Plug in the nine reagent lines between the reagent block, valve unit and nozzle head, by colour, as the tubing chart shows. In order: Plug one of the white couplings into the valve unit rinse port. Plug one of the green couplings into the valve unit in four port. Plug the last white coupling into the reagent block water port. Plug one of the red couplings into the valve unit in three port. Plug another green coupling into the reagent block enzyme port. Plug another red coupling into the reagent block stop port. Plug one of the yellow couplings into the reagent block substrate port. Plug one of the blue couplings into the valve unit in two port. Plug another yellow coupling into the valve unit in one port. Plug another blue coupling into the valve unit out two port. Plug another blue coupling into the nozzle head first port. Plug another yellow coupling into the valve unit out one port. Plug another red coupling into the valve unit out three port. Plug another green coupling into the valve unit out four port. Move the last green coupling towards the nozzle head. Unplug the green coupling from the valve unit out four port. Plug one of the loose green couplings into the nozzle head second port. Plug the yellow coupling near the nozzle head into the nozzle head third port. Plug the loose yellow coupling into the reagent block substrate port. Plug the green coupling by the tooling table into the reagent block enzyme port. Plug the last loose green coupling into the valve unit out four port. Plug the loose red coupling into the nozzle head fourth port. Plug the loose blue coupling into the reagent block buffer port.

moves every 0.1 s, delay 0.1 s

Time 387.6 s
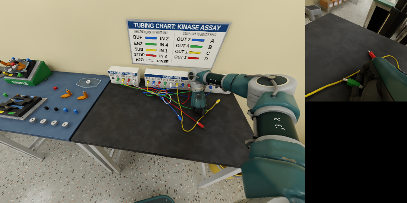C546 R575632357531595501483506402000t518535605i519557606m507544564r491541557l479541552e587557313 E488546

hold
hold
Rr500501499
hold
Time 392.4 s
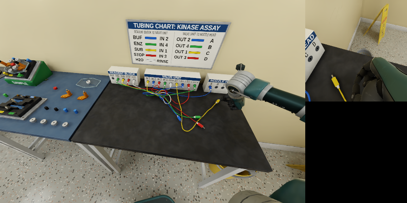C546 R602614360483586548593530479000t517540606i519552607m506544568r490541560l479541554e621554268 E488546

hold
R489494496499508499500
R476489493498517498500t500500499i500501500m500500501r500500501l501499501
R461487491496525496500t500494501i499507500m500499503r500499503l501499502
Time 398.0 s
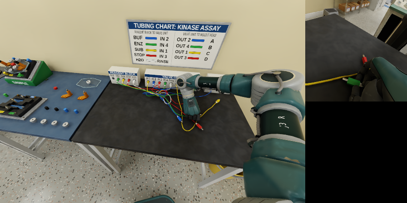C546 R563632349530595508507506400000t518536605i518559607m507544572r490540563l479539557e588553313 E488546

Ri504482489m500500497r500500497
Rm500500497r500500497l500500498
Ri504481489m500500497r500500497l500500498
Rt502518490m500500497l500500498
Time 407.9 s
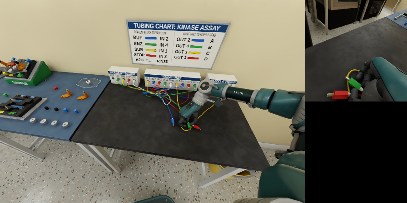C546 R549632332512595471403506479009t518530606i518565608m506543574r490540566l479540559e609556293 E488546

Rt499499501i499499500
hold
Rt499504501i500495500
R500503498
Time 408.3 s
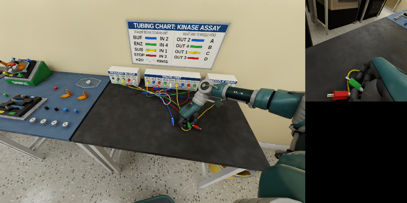C546 R549632332512595471403506479009t518530606i518564608m506543574r490540566l479540559e609556293 E488546

Rt500503501i501495500
Rt499499500i501494500
Ri501494500
Ri500494499
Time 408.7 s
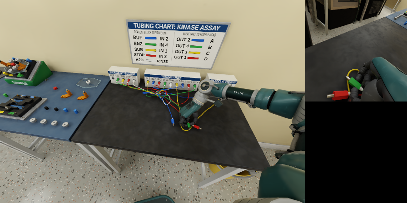C546 R549632332512595471402506479005t518530606i519557608m506543574r490540566l479540559e609556293 E488546

Rt499503499i500496498
Rt500512495i502490493m500500498r500500498l500500498
Rt501520491i504484488m500500497r500500497
Rt502521490i505481487m500500497r500500497l501500497
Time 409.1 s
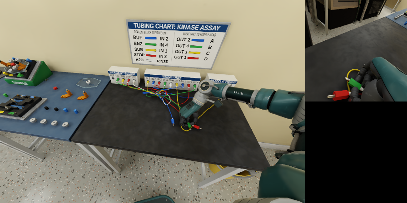C546 R549632332513595471402506479001t518533605i519555607m506543572r490540564l479540558e608556293 E488546

Rm500500497r500500497
Rt502520490m500500497r500500497l501500498
Ri505480486m500500497r500500497l500500498
Rt502520489m500500497r500500497l500500498
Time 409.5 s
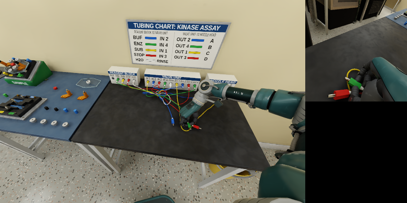C546 R549632332512595471402506479000t519534605i519555608m506543568r490540561l479540555e609556293 E488546

hold
Rm500500497r500501497l500501498
hold
hold
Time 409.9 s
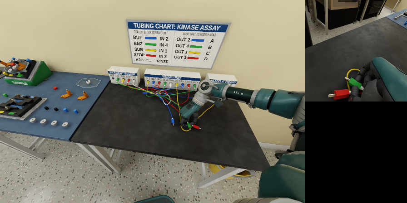C546 R549632332512595471402506479000t519535605i519556608m506543565r490541557l479541552e609556293 E488546

Rm500501498r500501499l500501499
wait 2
Rm500501499r499501499l500500499
hold
R498502501
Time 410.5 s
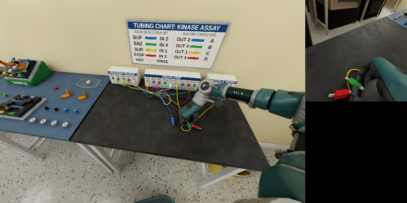C546 R549632332512595471402506479001t519535605i519556608m506545562r490542556l478541551e609556293 E488546

R497500505
R496498512
R495497517
R496491517500499500500
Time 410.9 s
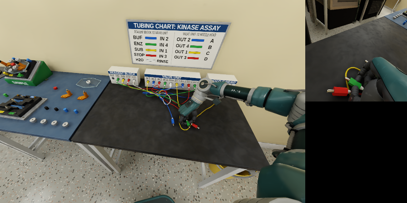C546 R548632337512595471402506479001t519535605i519556608m506545562r490542556l478541551e606556296 E488546

R498481514500498500500
R506471512500489499500
R517465512500475497500
R526465515500464496500
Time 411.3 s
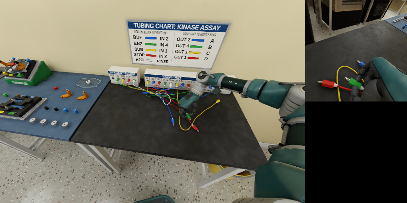C546 R551621343519595474408507462001t518535605i519556608m506545562r490542556l478541551e601553301 E488546

R531469516500458495500e476484521
R533475516501457494500
R533478515502456494500
R534482515502456495500
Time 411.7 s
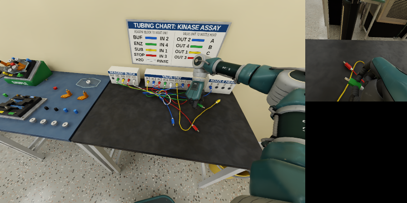C546 R566610351535593493447514416001t518535605i519556608m506545562r490542556l478541551e594547307 E488546

R534486515503456495500
R534490515503456496500
R535494515504456496500
R535498515504456497500e517493483
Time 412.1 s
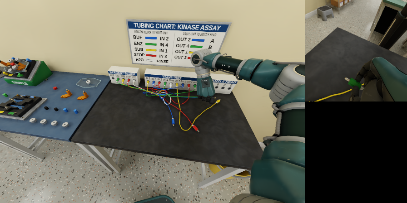C546 R581606359535591521508519402001t518535605i519556608m506545562r490542556l478541551e596544305 E488546

R536502515505457498500
R537505515505457499500
R539509514505457499500
R541513513505458500500
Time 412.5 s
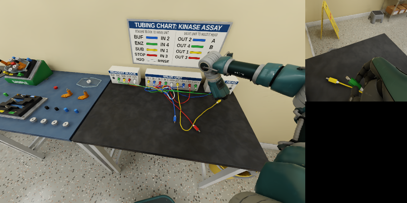C546 R594608368514589544565525428001t520534606i519555608m506545562r490542556l478541551e607544294 E488546

R541517512504460501500t501522487i505479485r500501500
R537520514504464501500
R530522517503469501500
R515521521502477502500t498519488i503485489e502505497
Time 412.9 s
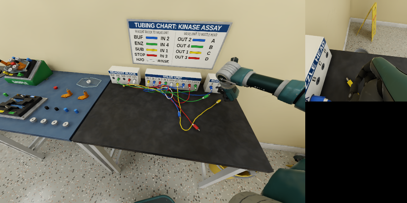C546 R606616375488586549591529471000t523539605i520548605m506545562r490543556l478541551e615550283 E488546

R498515525502488501500e491498515
R490509521t498519488
R493504509t499520487
Rt498519487i503485488
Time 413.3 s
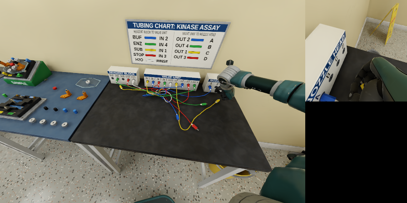C546 R605621383482586548593530481000t522540606i520548607m506545562r490543556l478541551e612549288 E488546

R501499497t498517489i503487490m500500501
R499499499500500500500t497513492i502490493m500501499r500501498l500501499
Rt497509494i502494495m500501498l500501498
Rt497505496i501497497r500501498
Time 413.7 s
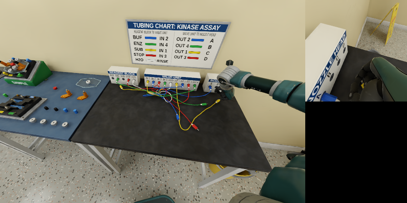C546 R605621383482586548593531481000t522540606i520549607m506546561r490544555l478542550e611549288 E488546

Rt497501498i501500499m500501498r500501498l500501498
R498498498t497498499i500502500l500501499
R490491497499501500500t497496500i499505501m500499502r500499501l500499501
R480483496498502501500t498491500i498511501m500496508r500498506l501498505
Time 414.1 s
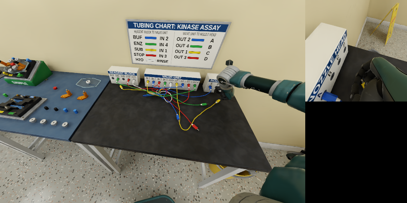C546 R603620383482586548593530480000t519538605i520553607m506546560r490544554l477543548e611549288 E488546

R467475495497503502500t499489501i498514501m500498510r500497508l502496509
R457470493495504502500m500499511r500498510l501498507
R450469492494505502500t500497500m500500506
R446471492494505503500i500501500m500500504l500500502e481483520
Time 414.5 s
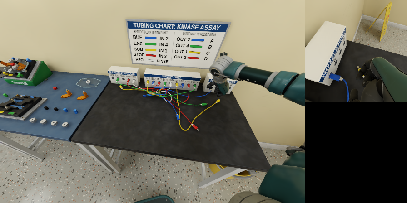C546 R587608381482588544591532473012t518528606i518566608m506543573r490540564l478540557e607544293 E488546

R444475492494505504500t500501500r500500502l500500502e477483523
R443479491493505504500i500499500e475485523
R441484491493505504500e472488524
R439488491494506504500l501500501e469490525
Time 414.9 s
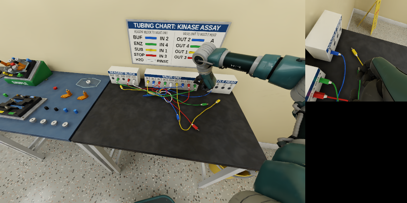C546 R563599377480591537587534464011t518528606i518566608m506544574r490540566l478539559e597537302 E488546

R439494491494506505500t500501500i500499500e468493524
R439499491494505505500
R440505490494505505500
R440510490494505505500
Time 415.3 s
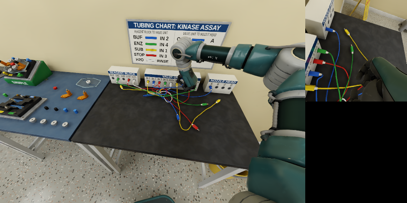C546 R537599373477592531581536454010t518529606i518565608m506544574r490540566l479539559e583535312 E488546

R442515491494505506500
R443519491495505506500
R446523491495505505500
R449526492496504505500e464515515
